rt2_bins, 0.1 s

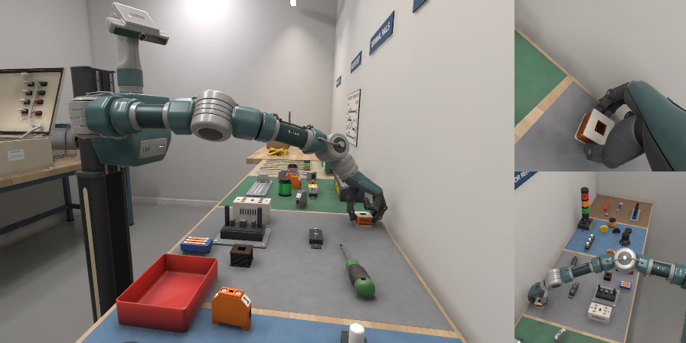R 764 64 23, -1 0 -100, 97 26 -1, 40, tips 15 18 124, 24 73 126, 6 73 125, -10 40 66, -21 39 60. Base. Camera 713 -770 302, -30 94 -19, 95 30 0

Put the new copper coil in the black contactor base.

0 128 128 128 128 128 128 193 129 133 127 127 127 127 128 126 128 128 128 126 128 128 126 128 128 128
